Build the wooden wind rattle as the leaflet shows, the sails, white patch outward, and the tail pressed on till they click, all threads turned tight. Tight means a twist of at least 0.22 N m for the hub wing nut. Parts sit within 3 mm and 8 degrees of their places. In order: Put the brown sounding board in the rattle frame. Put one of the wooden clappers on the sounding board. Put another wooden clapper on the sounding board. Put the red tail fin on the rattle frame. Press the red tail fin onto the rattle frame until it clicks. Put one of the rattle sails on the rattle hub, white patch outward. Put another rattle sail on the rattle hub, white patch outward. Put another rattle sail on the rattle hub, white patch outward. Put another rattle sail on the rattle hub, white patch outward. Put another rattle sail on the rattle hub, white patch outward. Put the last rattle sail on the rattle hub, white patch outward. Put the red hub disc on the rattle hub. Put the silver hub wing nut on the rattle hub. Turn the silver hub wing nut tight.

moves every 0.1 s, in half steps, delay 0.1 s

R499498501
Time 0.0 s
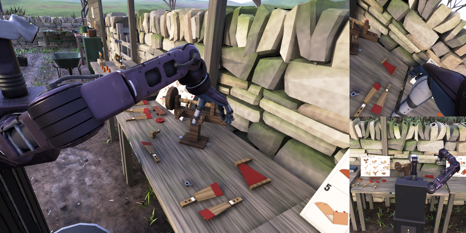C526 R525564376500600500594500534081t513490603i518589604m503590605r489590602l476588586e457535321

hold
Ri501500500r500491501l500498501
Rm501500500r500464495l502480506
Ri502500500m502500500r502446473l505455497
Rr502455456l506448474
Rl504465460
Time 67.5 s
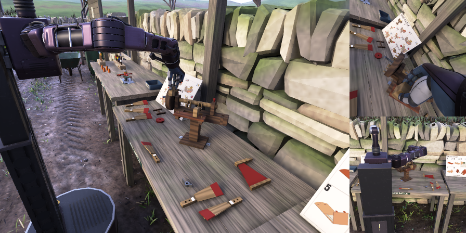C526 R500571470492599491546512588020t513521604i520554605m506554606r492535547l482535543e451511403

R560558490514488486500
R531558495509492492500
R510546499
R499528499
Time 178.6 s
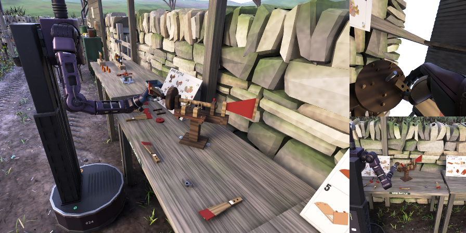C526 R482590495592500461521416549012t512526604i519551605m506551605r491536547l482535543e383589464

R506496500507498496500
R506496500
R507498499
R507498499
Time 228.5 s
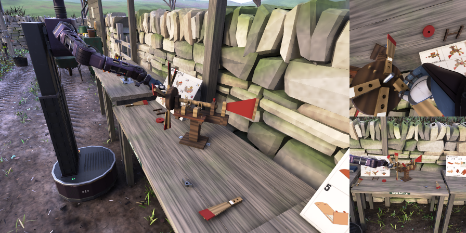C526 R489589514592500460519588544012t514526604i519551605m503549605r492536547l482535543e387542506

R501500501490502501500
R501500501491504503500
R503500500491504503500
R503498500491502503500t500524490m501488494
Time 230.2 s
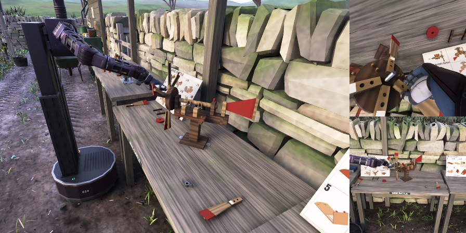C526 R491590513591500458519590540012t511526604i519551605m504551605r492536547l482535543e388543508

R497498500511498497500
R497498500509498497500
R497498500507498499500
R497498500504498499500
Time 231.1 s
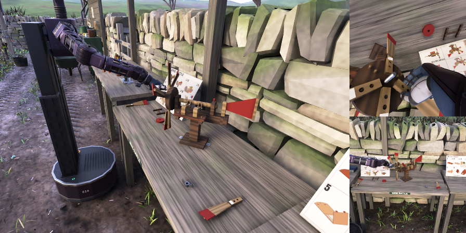C526 R490590513592501461519586548012t511526604i520550605m505551605r492536547l482535543e387542506

hold
R499500501501500499500i498490496
hold
R499500501503498497500
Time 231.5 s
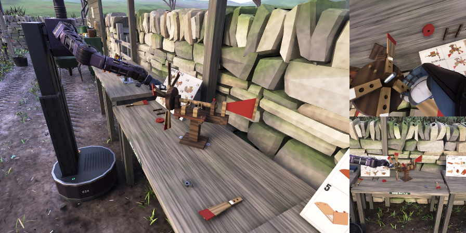C526 R491590513592501461519586548012t511525604i520550605m505551605r492536547l482535543e387542506

R500498503
R501498501503498497500
R501498501
R503498500
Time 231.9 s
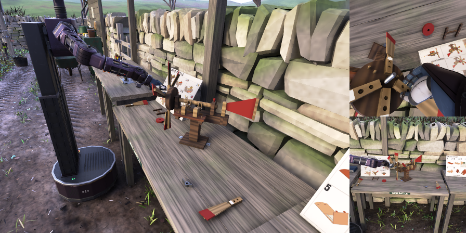C526 R491590513592501462520585549012t511525604i520550605m505551605r492536547l482535543e387543506

R503498500
R504498499
R504498499t504524491
R506498497
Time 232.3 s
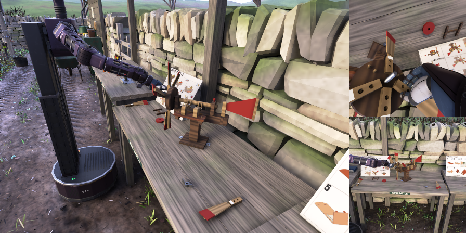C526 R492590512593501462520584550012t511525604i520550605m505551605r492536547l482535543e388543507

R506498497
R504498499
R503498500
hold
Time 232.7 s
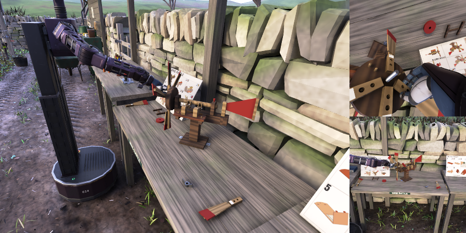C526 R494590512593500462520584550012t512525604i520550605m505551605r492536547l482535543e389543508

hold
hold
hold
hold
R504500499500498497500t506534483i497484493m499482490
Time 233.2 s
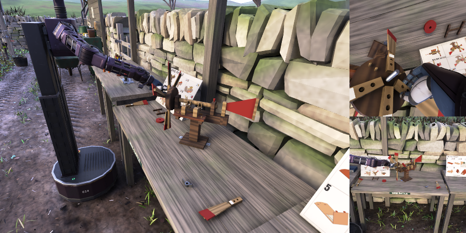C526 R494590512593501462520584550012t512525604i520550605m505551605r492536547l482535543e389543508

R510500496500498494500t507538479i496482491m499480488
R514500495t507539478i496480491m498478487
R517500492i494482492
R520500489
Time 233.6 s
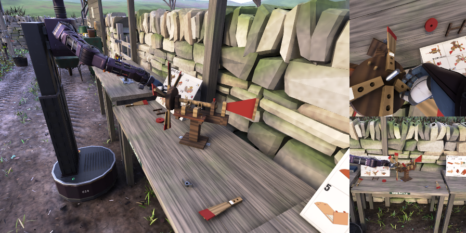C526 R495590511593498463521584550011t512525604i521549605m506550604r492536547l482535543e390544510

R523500489i495482491m498479488
R524500488t506540477i493483492m497480490
hold
hold
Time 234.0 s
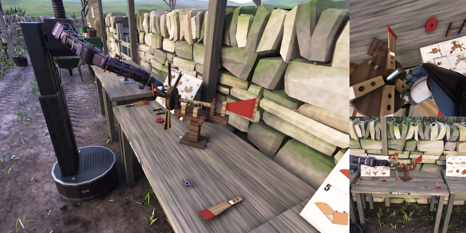C526 R495590511593498463522584550011t512526604i523549604m507550605r492536547l482535543e392544512

hold
R514502492
R506502494
R500502497
R494500500
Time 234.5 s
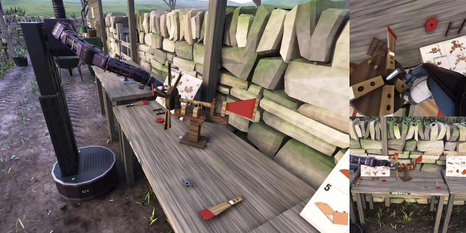C526 R495590511593498463522584551011t512526604i523549604m507550605r492536547l482535543e390544510

R496500501
R496500501
R494500503
hold
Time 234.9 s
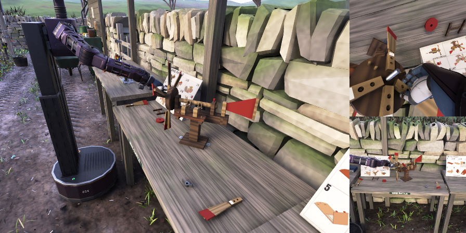C526 R495590512593498463522584551011t512526604i523549605m507550605r492536547l482535543e389544509

hold
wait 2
Rt503522492i496491497m498489495
Rt499500500i500499500m500499500
Rt500498500i501502500m500502500
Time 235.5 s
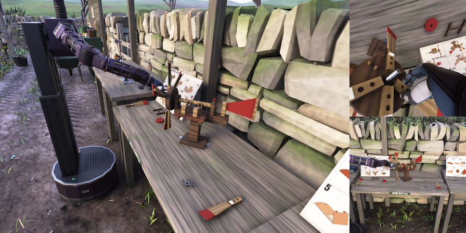C526 R495590512593498463522584550013t512524605i523549605m507550606r492536547l482535543e389544509

Rt500497500i501504500m500504500
Rt501493499i501510499m500511499r500500501l500500501
Rt501492499i499512500m499511499r500497503l500499502
Rt501495500i499508501m499508500r500499504l500498505
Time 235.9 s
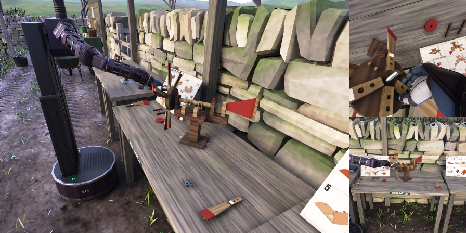C526 R494590512593498463522584550024t512519604i524555605m507557605r492536547l482535543e389544509

Rt500499500i497504501m499503500r500498506l500499504
Ri497501500m499500500
Ri497500500r500499504
Rl501500503
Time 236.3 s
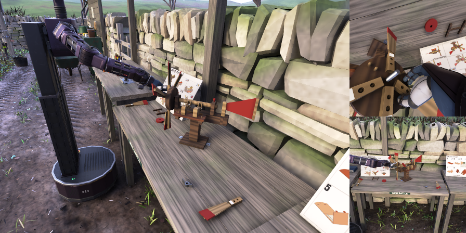C526 R494590512593498463522584550033t513516604i520562605m506562605r492534554l482533547e389544509

Rr500500502
R486498505
R467498515
R444500526
R427498534
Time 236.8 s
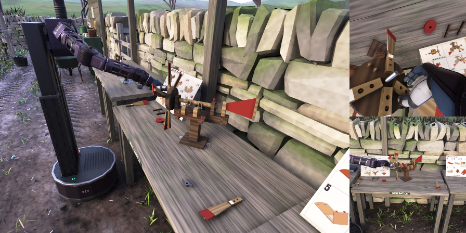C526 R491590513593499463521584550033t513517604i520562605m505562605r492534556l482533550e385544505

R417502544504502504500
R418510557510502513500
R428520567517504520500
R439528572522506526500
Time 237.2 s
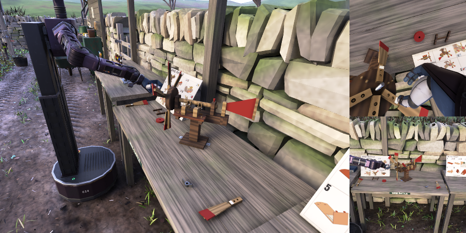C526 R477591520592503462519583552033t513517604i520562605m505562605r492534556l482533550e379542500

R445532573525506532500
R446534574526504533500
R446534574525504534500
R446534574525504534500
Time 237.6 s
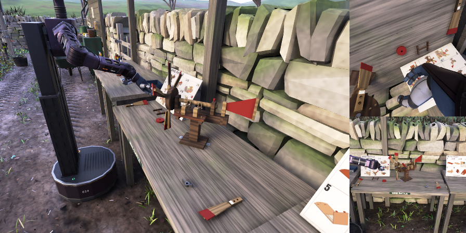C526 R464599535587530461504575566033t513517604i520562605m505562605r492534556l482533550e379542500

R446532574523504533500
R446532574523502533500e518506516
R446534574522502534500e517510517
R448534573522502537500
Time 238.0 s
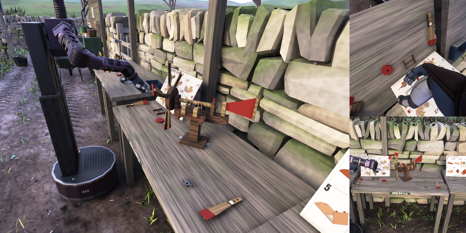C526 R453606550577554466489563577033t513517604i520562605m505562605r492534556l482533550e382544503

R446536574522500537500
R446536574521500536500
R445536575519498534500
R446536577518498536500
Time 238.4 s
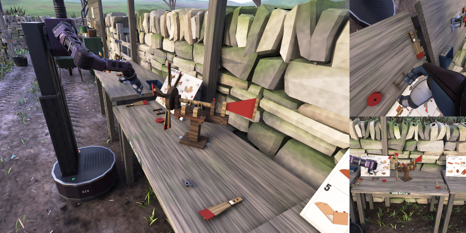C526 R442614564561575475476548584033t513517604i520562605m505562605r492534556l482533550e385549508

R446538577518498538500
R446538577518498538500
R445538575516498537500
R444540577515496538500
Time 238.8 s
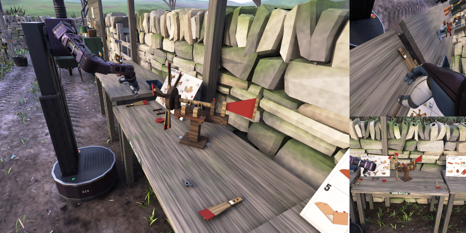C526 R431622579540591485465530589033t513517604i520562605m505562605r492534556l482533550e388556516

R444540577515496538500
R445540578514496537500
R451536570512496533500
R457530561511496528500
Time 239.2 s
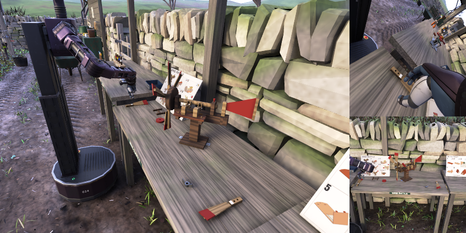C526 R419630594516599494457512589033t513517604i520562605m505562605r492534556l482533550e390564526

R465524547508498523500
R475516532505500514500
R486510520503500509500
R493504510
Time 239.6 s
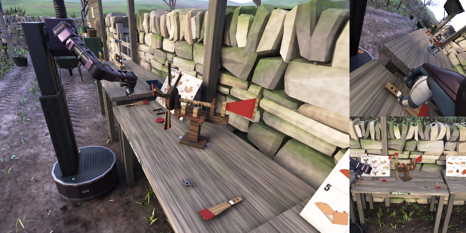C526 R413635602502600499455501589033t513517604i520562605m505562605r492534556l482533550e390568532

R496502507501498501500
hold
R497500503500500500500
hold
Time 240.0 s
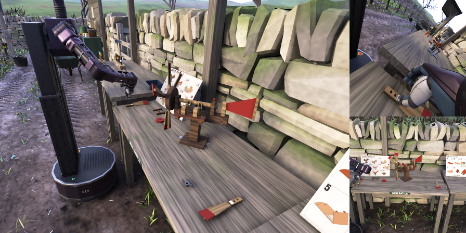C526 R412635603500600500454500589033t513517604i520562605m505562605r492534556l482533550e390569533

hold
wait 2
R500520500
R500540500
R499558501
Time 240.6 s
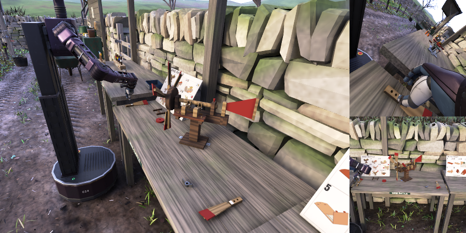C526 R412639603500600500454500589033t513517604i520562605m505562605r492534556l482533550e389570535

R499560501
R497552500
R499540501
R499522501
